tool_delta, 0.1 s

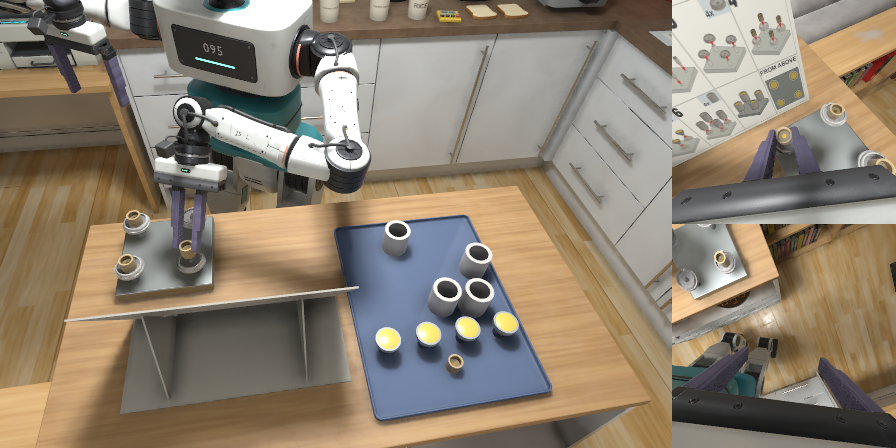R -529 604 916, 0 100 0, -94 0 35, 128. L -271 716 566, -10 82 -56, -98 0 18, 28. Base. Camera 837, 3 75 66, 100 -5 0

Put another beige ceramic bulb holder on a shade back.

L499500502500500500490 B500500500
